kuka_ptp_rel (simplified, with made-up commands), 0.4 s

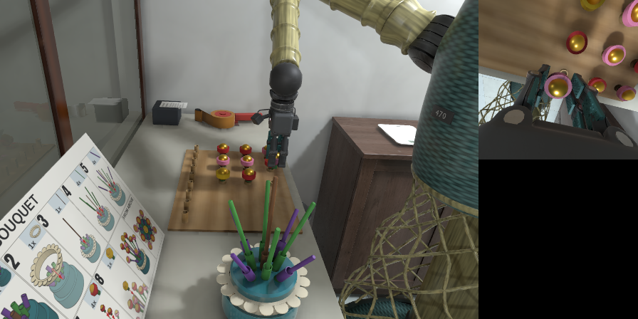R joints 124 51 34 137 -95 -57 86, 491 -235 892, 0 -1 -100, -14 -99 1, 41. Torso joints 676. Base. Camera 778 610 1324, -18 -87 -45, -98 17 6

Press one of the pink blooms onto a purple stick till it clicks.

PTP_REL {A1 2.56, A2 -7.94, A3 8.03, A4 -4.62, A5 15.37, A6 -4.69, A7 -2.34}
GRIP(29.8)
